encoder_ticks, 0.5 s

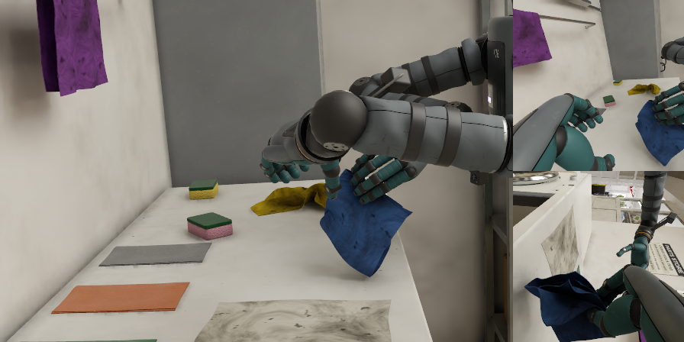R joints 76 11 -108 135 -7 -85 34, 346 113 136, 84 6 -54, 6 98 20, 1, tips 18 39 124, 20 57 126, 4 54 125, -13 50 122, -28 51 109. L joints 33 70 -17 80 134 -81 -43, 419 282 204, -9 -61 -79, -64 64 -42, 49, tips 15 -15 124, 21 -79 125, 4 -79 125, -12 -79 121, -28 -81 109. Torso joints 770. Camera 380 1201 401, 13 -97 -19, -99 -11 -8
2918,2172,815,3588,1970,1085,2432,1,18,39,124,20,57,126,4,54,125,-13,50,122,-28,51,109,2418,2839,1858,2955,3574,1127,1562,49,15,-15,124,21,-79,125,4,-79,125,-12,-79,121,-28,-81,109,770

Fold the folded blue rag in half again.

2804,2368,666,3641,1609,1202,2601,0,17,57,116,20,45,121,5,49,123,-13,50,122,-28,51,109,2419,2839,1858,2952,3574,1124,1561,49,15,-15,124,21,-79,125,4,-79,125,-12,-79,121,-28,-82,109,770
